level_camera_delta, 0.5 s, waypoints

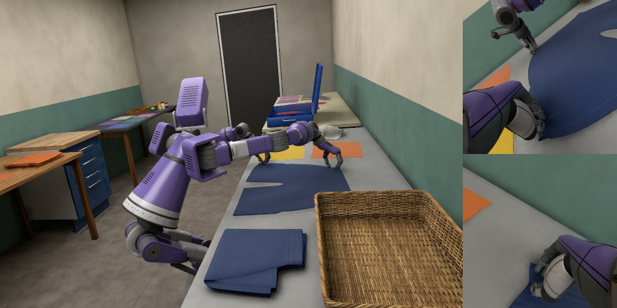R 454 592 1591, 0 100 -1, 89 -1 -46, 19, tips 15 28 123, 21 62 125, 4 62 124, -13 61 122. L 110 592 1772, 2 100 -1, -96 2 29, 0, tips 13 -45 121, 20 -57 125, 4 -56 125, -12 -51 122. Base. Camera 608, -3 28 96, 99 12 0

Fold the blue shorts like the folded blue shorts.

R502504498500500500524t501493501i500511500m499513501r500506500 L501501501501500501500t507475487i500519491m501509496r500500500 B500500500
